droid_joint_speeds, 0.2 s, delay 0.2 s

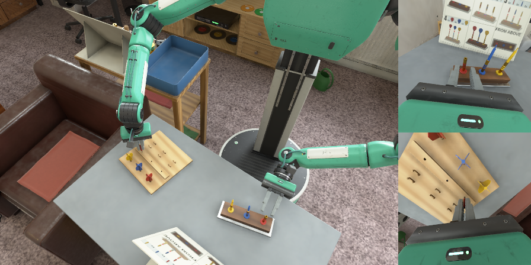R joints 20 60 -45 86 61 -68 -15, 493 -495 55, 2 1 -100, 55 -83 0, 5. L joints 40 23 -104 87 -43 -73 -64, 559 56 63, 96 -9 -26, -10 -100 0, 26. Torso joints 843. Base. Camera 992 -23 1012, -55 -23 -80, -39 92 0

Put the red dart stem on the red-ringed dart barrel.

[0.00, 0.01, 0.00, 0.01, 0.00, -0.01, 0.01, 1.00, 0.00, 0.00, 0.00, 0.00, 0.00, 0.00, 0.00, 0.77, 0.000, 0.000, 0.000, 0.00]
